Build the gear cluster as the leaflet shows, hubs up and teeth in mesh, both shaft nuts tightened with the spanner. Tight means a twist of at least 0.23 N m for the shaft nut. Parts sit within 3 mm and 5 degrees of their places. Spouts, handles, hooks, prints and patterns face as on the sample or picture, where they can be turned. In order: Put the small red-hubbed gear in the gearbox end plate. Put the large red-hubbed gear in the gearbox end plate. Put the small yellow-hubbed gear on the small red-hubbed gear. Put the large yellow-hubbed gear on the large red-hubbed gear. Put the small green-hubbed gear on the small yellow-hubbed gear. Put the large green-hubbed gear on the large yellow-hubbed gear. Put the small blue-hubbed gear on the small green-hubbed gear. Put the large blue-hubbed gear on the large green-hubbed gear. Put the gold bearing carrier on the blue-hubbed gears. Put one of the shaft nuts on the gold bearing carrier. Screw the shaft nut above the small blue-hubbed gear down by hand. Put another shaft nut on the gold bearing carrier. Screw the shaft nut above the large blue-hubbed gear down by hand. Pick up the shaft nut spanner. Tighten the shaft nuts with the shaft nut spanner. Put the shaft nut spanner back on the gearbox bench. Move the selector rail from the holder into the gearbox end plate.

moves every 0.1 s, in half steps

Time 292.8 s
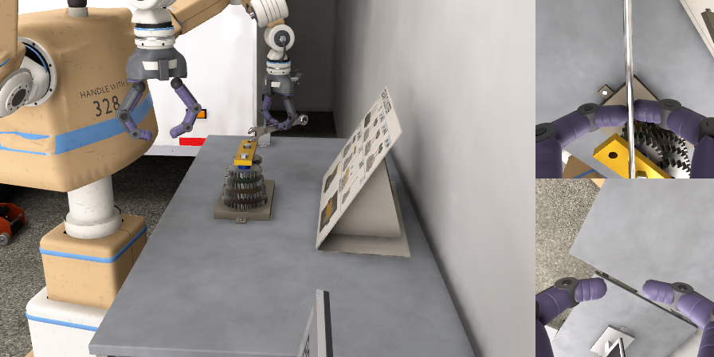C521 R455571467500600500590500544028t500477630i500522631e410494434 L505604603500600500568501427001t500512630i500494625e477517646

L511466433500544500500t500486491i500508499
L512476418500552500500i500512495
L511484412500554500500t500488492i500515492
L511490412500556500500t500487491i500517490
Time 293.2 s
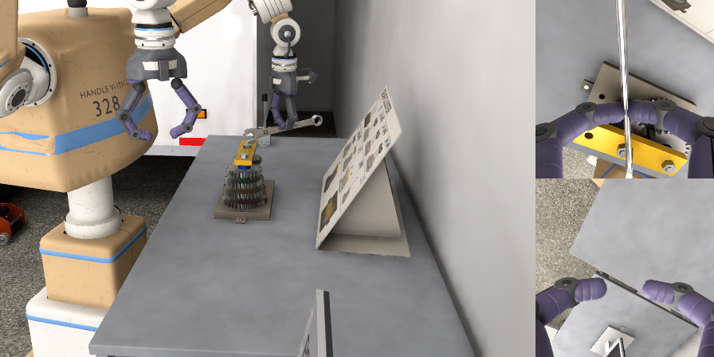C521 R455571467500600500590500544028t500477630i500522631e410494434 L508600586499600501536501407000t500510630i500493629e481512632

L511494415499554499500
L513496413499554499500t500486490i500518489e510494413
L514500415499554499500e506496412
L513502416499554499500
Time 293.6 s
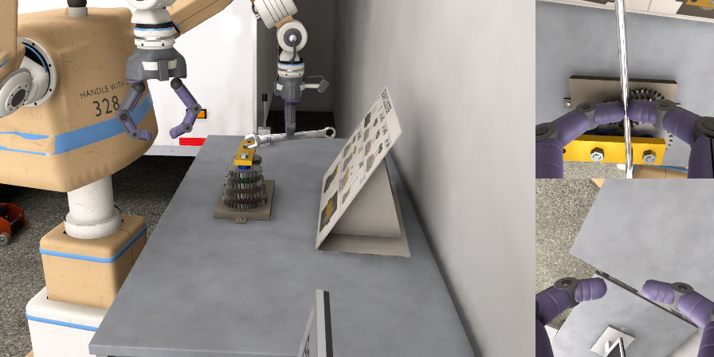C521 R455571467500600500590500544028t500477630i500522631e410494434 L512601567500600501497501400000t500509630i500493629e484511614

L513506416497554500500
L512516423499552501500
L512526432500550500500
L506532456499534499500
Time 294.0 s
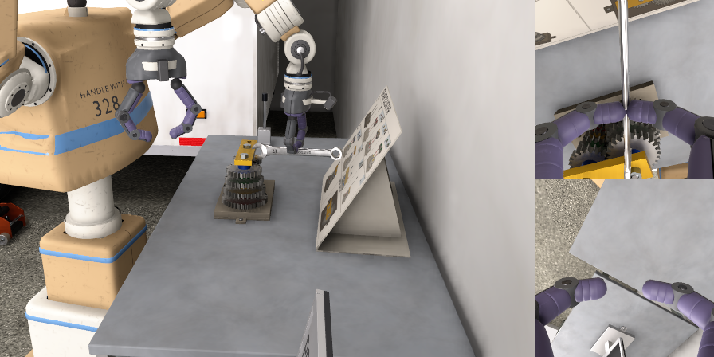C521 R455571467500600500590500544028t500477630i500522631e410494434 L514605552499600501461501408000t500509630i500493629e483514596

L501530482499518499500
L500518500499506499500
L499504504499502499500
hold
